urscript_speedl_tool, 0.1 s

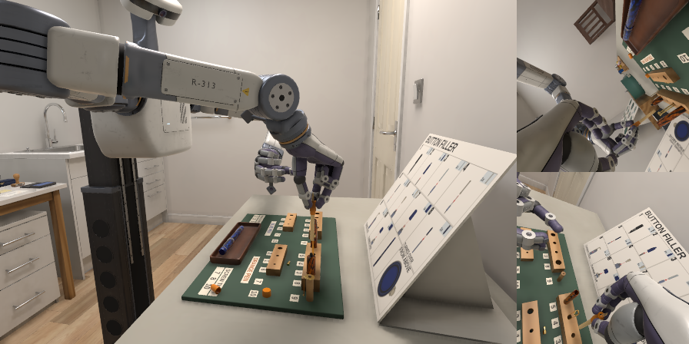R 101 164 555, 0 100 1, 85 -1 53, 3, tips 15 36 124, 24 54 125, 6 54 125, -10 43 56, -22 42 51. L 67 140 708, 60 0 -80, 80 0 60, 30, tips 15 -24 124, 24 -69 126, 6 -69 125, -10 -40 66, -22 -39 60. Base. Camera 1121, -1 18 98, 100 3 0

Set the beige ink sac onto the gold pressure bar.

speedl(in_tool([0.039, 0.044, -0.026, -0.02, 0.02, 0.00]), a=5) # right
rq_move(255) # right
set_thumb([0.000, 0.000, 0.000]) # right
set_index([0.000, 0.000, 0.000]) # right
set_middle([0.000, 0.000, 0.000]) # right
set_ring([0.000, 0.000, 0.000]) # right
set_little([0.000, 0.000, 0.000]) # right
speedl(in_tool([0.000, 0.000, 0.000, 0.00, 0.00, 0.00]), a=5) # left
rq_move(175) # left
set_thumb([0.000, 0.000, 0.000]) # left
set_index([0.000, 0.000, 0.000]) # left
set_middle([0.000, 0.000, 0.000]) # left
set_ring([0.000, 0.000, 0.000]) # left
set_little([0.000, 0.000, 0.000]) # left
set_base([0.000, 0.000, 0.00])
